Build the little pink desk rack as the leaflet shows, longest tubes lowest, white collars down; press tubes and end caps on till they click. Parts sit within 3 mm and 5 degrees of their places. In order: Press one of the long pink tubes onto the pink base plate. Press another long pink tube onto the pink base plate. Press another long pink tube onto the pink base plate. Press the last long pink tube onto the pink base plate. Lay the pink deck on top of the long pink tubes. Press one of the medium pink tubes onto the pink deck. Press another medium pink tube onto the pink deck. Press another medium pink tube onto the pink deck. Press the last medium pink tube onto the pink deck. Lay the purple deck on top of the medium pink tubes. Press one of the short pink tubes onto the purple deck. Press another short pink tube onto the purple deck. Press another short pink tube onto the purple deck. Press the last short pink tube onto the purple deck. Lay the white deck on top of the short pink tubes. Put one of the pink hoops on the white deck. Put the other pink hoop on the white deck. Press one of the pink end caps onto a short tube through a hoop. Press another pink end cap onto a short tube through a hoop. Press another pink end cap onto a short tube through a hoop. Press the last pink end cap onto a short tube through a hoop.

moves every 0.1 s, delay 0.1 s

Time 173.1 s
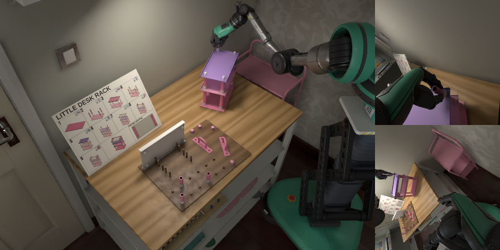C549 R694729533414512450473572564096t515488623i521606624m504606625r487607622l472604602e795701474 L538733590494600506599505510006t515464624i524443625m506444625r490457556l478459551e600702512

L500513500t504477491i497515494m500509496
L501513500500500499500t504475489i495517493m499510495
L500511500
L500503501
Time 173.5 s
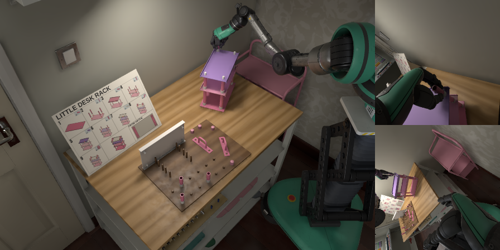C549 R695729533414512450473572564096t515488623i521606624m504606625r487607622l472604602e795701474 L538734590493600507599506510006t515464624i523442626m505444624r490457556l478459551e601702512

L500495500
L500494500
hold
L500496499t505479491i498517493m501509495
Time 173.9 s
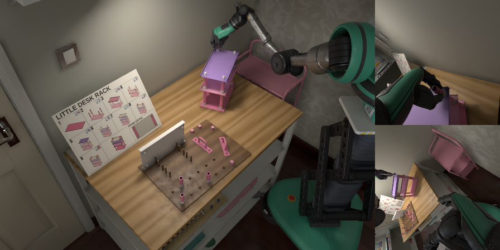C549 R694729533414512450473573564096t515488623i521606624m504606625r487607622l472604602e795701474 L538733591494600506599505510006t514464623i522442626m505444625r490457556l478459551e601702512

Lt504484494i499514494m501507497
hold
Lm500506497
L500501501
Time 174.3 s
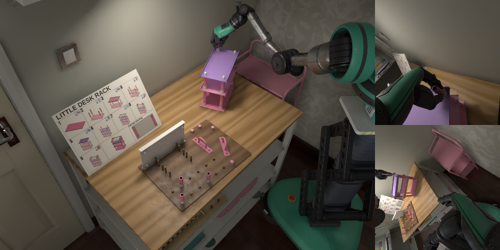C549 R694729533414513450473572564096t515488623i521606624m504606625r487607622l472604602e795701474 L538732590494600506599505510006t515465624i524443625m506444625r490457556l478459551e600702512

L500503500
L500505500t502487496i498510497m500504498
L500505500t501495499i499503499m500502499
Lt500501500i500499500m500499500
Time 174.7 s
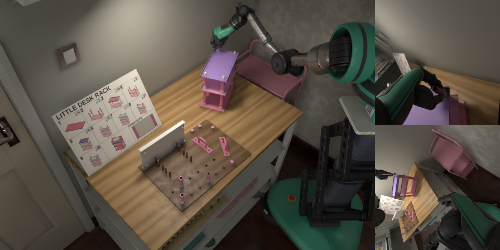C549 R694729533414512450473572564096t515488623i521606624m504606625r487607622l472604602e795701474 L538734590494600506599505510007t515465624i524443626m506444625r490457556l478459551e601702512

Lt500501500m500498500
L500501500t500502500i500498500m500498500
Lt500502500i500498500m500497500
Lt500506500i500494500m500492501r500501501l500501501
Lt500506500i499493500m500491501r500501502l501503503
